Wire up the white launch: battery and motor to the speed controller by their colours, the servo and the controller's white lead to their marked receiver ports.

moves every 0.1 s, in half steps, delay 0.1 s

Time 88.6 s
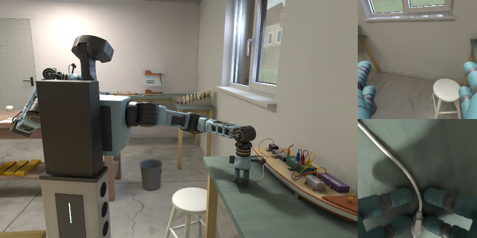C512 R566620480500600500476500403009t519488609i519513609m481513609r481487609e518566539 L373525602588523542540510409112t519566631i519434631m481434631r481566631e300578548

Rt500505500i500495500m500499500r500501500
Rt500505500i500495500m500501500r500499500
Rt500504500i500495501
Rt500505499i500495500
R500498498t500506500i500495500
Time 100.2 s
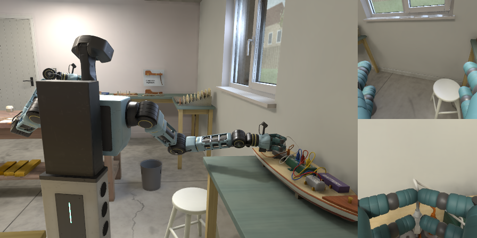C512 R626583510599503484484498401000t519494608i519507608m481510610r481490610e498595536 L373525602588523542540510409112t519566631i519434631m481434631r481566631e300578548

R498498498
R501496506
R506496515
R508496519
R508498519
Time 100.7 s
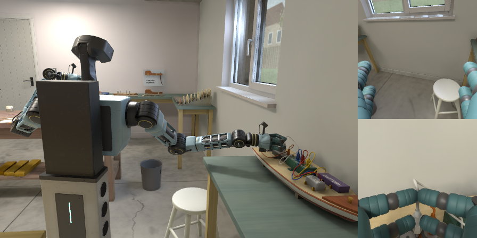C512 R626583512599503484484498401000t519494608i519507608m481510610r481490610e499594537 L373525602588523542540510409112t519566631i519434631m481434631r481566631e300578548

R506498515
hold
R501498504
R500498500
hold
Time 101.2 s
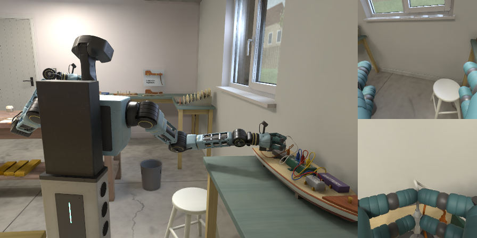C512 R627583514599503484484498401000t519494608i519507608m481510610r481490610e499592539 L373525602588523542540510409112t519566631i519434631m481434631r481566631e300578548

hold
R498502498
R498506498
R498512498
R498512498
R498512498
R498508498
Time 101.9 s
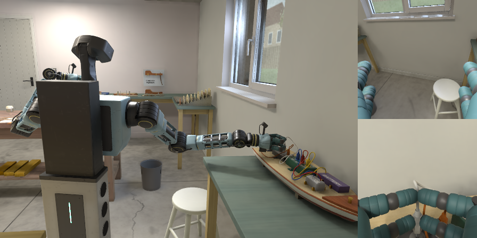C512 R627584514599503484484498401000t519494608i519507608m481510610r481490610e499593538 L373525602588523542540510409112t519566631i519434631m481434631r481566631e300578548

R500508498
R500508498
R502508498
R500510498500500500500
hold
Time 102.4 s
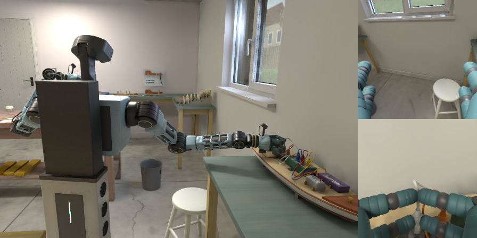C512 R627585514599502484484498401000t519494608i519507608m481510610r481490610e499593538 L373525602588523542540510409112t519566631i519434631m481434631r481566631e300578548

hold
hold
hold
hold
R500504500
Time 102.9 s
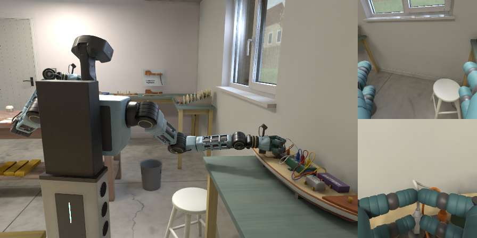C512 R627586513599502484484498401000t519494608i519507608m481510610r481490610e499594537 L373525602588523542540510409112t519566631i519434631m481434631r481566631e300578548

R500504502
hold
R500504502
R502506502
R502506500
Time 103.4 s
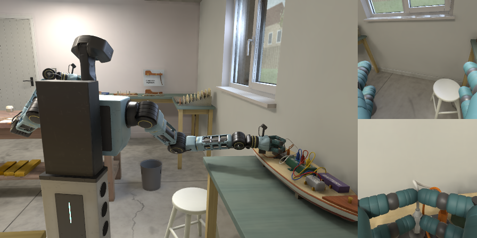C512 R627586514599502484484498401000t519494608i519507608m481510610r481490610e498593538 L373525602588523542540510409112t519566631i519434631m481434631r481566631e300578548

hold
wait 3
R502506500
R502508500
hold
R502510500
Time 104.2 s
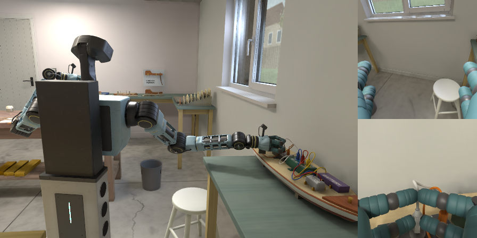C512 R627586514599502484484498401000t519494608i519507608m481510610r481490610e499593538 L372525602588523542540510409112t519566631i519434631m481434631r481566631e300578548

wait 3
R502510500
R502512500
R504514499
R504516499
R504516499
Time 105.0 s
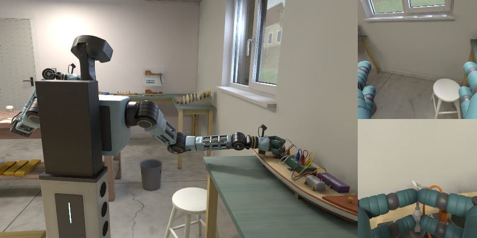C512 R627587514599502484484498401000t519494608i519507608m481509609r481491609e499594537 L372525602588523542540510409112t519566631i519434631m481434631r481566631e300578548

R504516500
hold
R504512500m500495497r500505497
Rt500502499i500496498m500494497
Rt500503498i500496497m500494496r500506496
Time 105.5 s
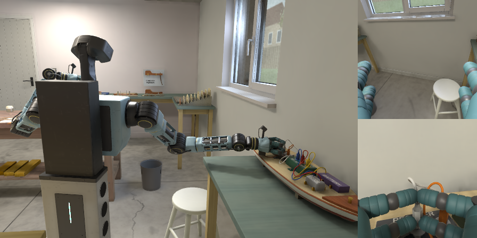C512 R627588514599502484484498401000t519494608i519506608m481509609r481491609e498594537 L373525602588523542540510409112t519566631i519434631m481434631r481566631e300578548

Ri500495497m500493495r500507495
Rt500503498m500492495
R502504498t500502498i500496497m500494495r500506495
R500502498500500500500t500498500i500501499m500498498r500501498
R498500498t500493501i500507501m500504499r500496499
Rt500492501i500508501m500506500r500494500
Rm500506500
Ri500504501m500504501
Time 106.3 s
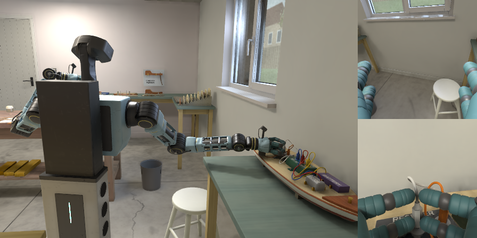C512 R627589514599502484484498401008t519487609i519512609m481513609r481487609e498594537 L373525602588523542540510409112t519566631i519434631m481434631r481566631e300578548

R498492498
R500484498t500499500
R500482498t500505500i500495500m500495500r500505500
R500486498t500505500
Rt500505500i500495500m500495500r500505500
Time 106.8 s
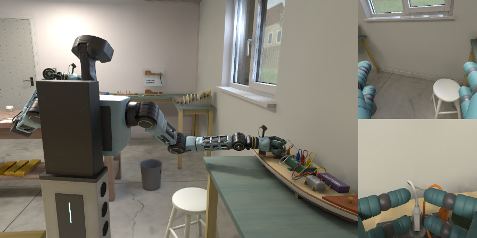C512 R627587514599502484484498401009t519488609i519513609m481513609r481487609e498593538 L373525602588523542540510409112t519566631i519434631m481434631r481566631e300578548

R498496498t500505500i500495500m500495500r500505500
Rt500505500i500495500m500495500r500501500
Rt500503500i500497500m500499500
Rt500501498i500497497m500496496r500505496
Rt500499499i500499498m500498498r500504498
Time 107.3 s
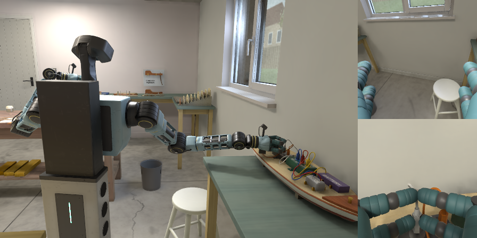C512 R627586514599502484484498401000t519494609i519507610m481509610r481489610e498593538 L373525602588523542540510409112t519566631i519434631m481434631r481566631e300578548

Rm500498498r500503498
hold
Rt500501499i500498498m500497497r500504497
hold
hold
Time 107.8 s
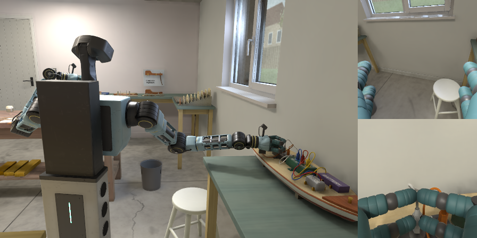C512 R627586514599502484484498401000t519493608i519507608m481509609r481491609e498593538 L373525602588523542540510409112t519566631i519434631m481434631r481566631e300578548

R498500498t500499500i500500499m500498499r500502499
Rt500500501
R500502498t500501500
R500504498t500502499i500498499m500496497r500504497
hold
R500506498t500501499
Rt500499500i500499500m500498499r500502499
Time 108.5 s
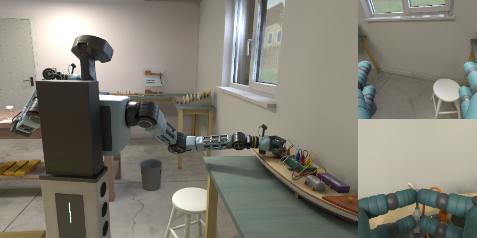C512 R627586514599502484484498401000t519493608i519507607m481509609r481491609e499594538 L373525602588523542540510409112t519566631i519434631m481434631r481566631e300578548

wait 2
Rt500502499i500497498m500495497r500505497
Rt500504497i500495496m500493495r500507495
Ri500495496r500508495
Rt500500501i500501500m500498498r500503498
R500504498t500499501m500498499r500502499
R500506498
R502508498
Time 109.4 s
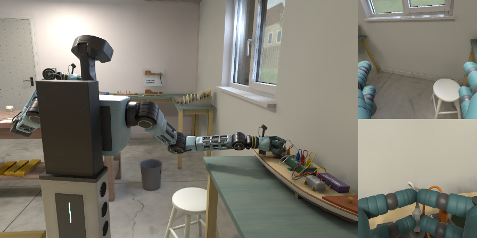C512 R627587514599502484484498401000t519492608i519507608m481509609r481491609e498594537 L373525602588523542540510409112t519566631i519434631m481434631r481566631e300578548

R502508498t500505496i500493495m500492493r500509493
R502508498t500506495i500491493m500489491r500511491
R502510498t500506495i500491493m500488491r500512491
R502512498t500503499i500496498m500492495r500508495
R502514498500500500500t500499501i500501501m500497498r500503498
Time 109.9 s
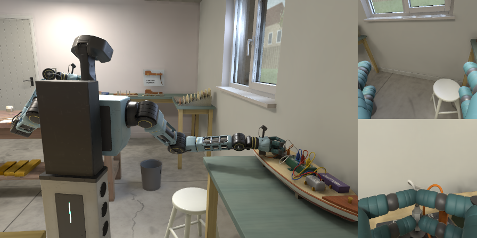C512 R627587514599502484484498401000t519494607i519505606m481509609r481491609e499594537 L372525602588523542540510409112t519566631i519434631m481434631r481566631e300578548

R502516498t500498501i500502501m500498499r500502499
R504516499t500501499i500498499m500495497r500506497
Rt500507495i500490493m500488491r500513491
R502508498t500509493i500488489m500485487r500515487
Ri500488490r500516487
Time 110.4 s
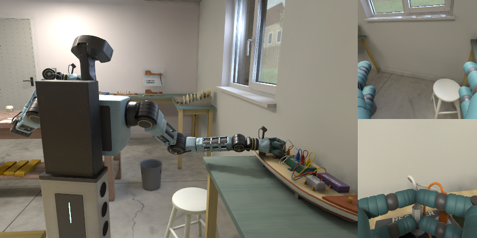C512 R627589514599502483484498401000t519494607i519505607m481509609r481491609e499594537 L372525602588523542540510409112t519566631i519434631m481434631r481566631e300578548

Rt500508494i500488490m500484487
Rt500508494i500488490m500484486r500516486
hold
R500504498t500504496i500493494m500488490r500512490
R498502498t500497501i500502500m500498497r500502497
Rt500491502i500510503m500506500r500495500
R498500498i500510503m500507500r500493500
Rm500507501r500493501
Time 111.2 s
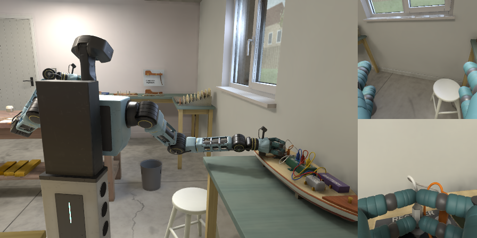C512 R627589514599502484484498401004t519489608i519509608m481511608r481489608e498594537 L373525602588523542540510409112t519566631i519434631m481434631r481566631e300578548

R500494498m500504501r500496501
R500484498m500501500r500499500
R500472498
R500464498
R500462498
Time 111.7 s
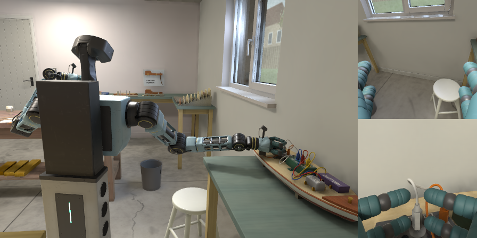C512 R627587514599502484484498401013t519485609i519515609m481516609r481484609e499593538 L373525602588523542540510409112t519566631i519434631m481434631r481566631e300578548

R500470498
hold
hold
Rt500505500i500495500m500495500r500505500
hold
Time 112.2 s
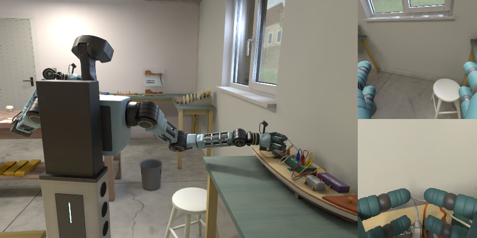C512 R628582514599502484484498401013t519486609i519515609m481515609r481485609e499592539 L373525602588523542540510409112t519566631i519434631m481434631r481566631e300578548

Ri500495500m500495500r500505500
Rt500505500i500495500m500495500r500505500
Rt500505500i500495500m500495500r500505500
Rt500505500i500495500m500495500r500505500
Rt500499500i500499500m500499500r500501500
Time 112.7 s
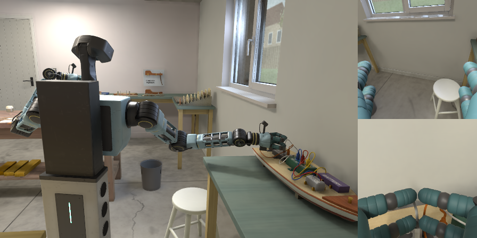C512 R628582514599502484484498401000t519493609i519507609m481508609r481492609e499592539 L373525602588523542540510409112t519566631i519434631m481434631r481566631e300578548

R498500498t500500499i500498498m500499498r500501498
R498502498t500503498i500495496m500495497r500505497
Rm500495497r500505497
R500502498
R500504498t500502499i500497498m500498498r500503498
hold
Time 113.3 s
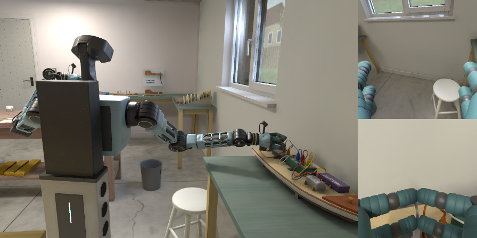C512 R627582514599502484484498401000t519494609i519506609m481507609r481493609e499592539 L373525602588523542540510409112t519566631i519434631m481434631r481566631e300578548

Rt500501499i500498498
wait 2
Rt500501499
R498502498m500497499
Ri500498499
hold
Rt500500499
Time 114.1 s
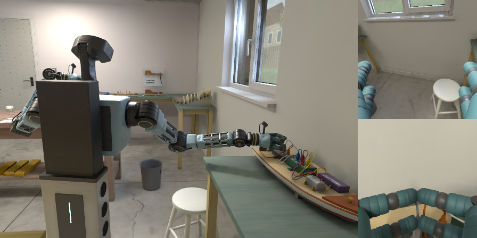C512 R627583514599502484484498401000t519494608i519507609m481507609r481493609e499592539 L373525602588523542540510409112t519566631i519434631m481434631r481566631e300578548

R500502500r500503498
hold
hold
R498502498
hold
hold
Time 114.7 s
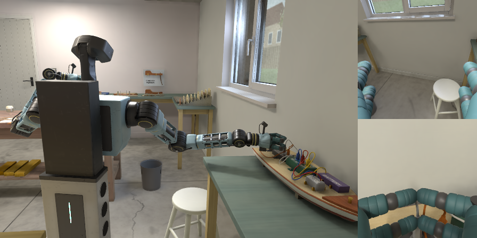C512 R627583514599502483484498401000t519493608i519506609m481507609r481493609e499592539 L373525602588523542540510409112t519566631i519434631m481434631r481566631e300578548

R500502498t500501500
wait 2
R500504498
R500506498
R502508498
R502510498
R502512498500500500500
